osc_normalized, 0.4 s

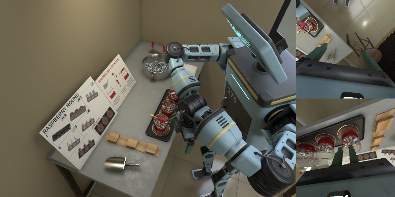R 390 -83 983, 41 -34 -85, 63 78 0, 20. L 439 178 1188, 1 0 -100, 1 100 0, 110. Base. Camera 688 632 1970, -14 -66 -74, -98 20 1

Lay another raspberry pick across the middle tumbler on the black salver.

[-0.073, -0.316, 0.030, 0.183, 0.135, -0.367, 0.64, 0.000, 0.000, 0.000, 0.000, 0.000, 0.000, -0.99, 0.000, 0.000, 0.000]
